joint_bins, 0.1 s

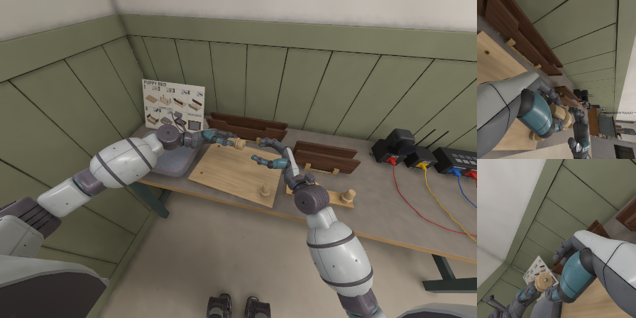R joints 3 21 -14 126 41 -23 70, 567 -42 1064, 34 94 -1, 94 -34 0, 64, tips 22 15 153, 33 100 155, 9 100 154. L joints 43 52 -46 104 120 -41 48, 608 75 1063, -32 -95 2, -81 28 51, 26, tips 21 -35 153, 33 -81 155, 8 -82 154. Torso joints 551. Base. Head 5 50. Camera 129 7 1526, 64 6 -77, 9 -100 0

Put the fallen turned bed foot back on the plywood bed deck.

145 135 121 125 133 110 130 139 128 128 128 128 128 128 128 128 128 135 134 120 132 115 131 143 24 128 128 128 128 128 128 128 128 128 128 128 128 128 128 128
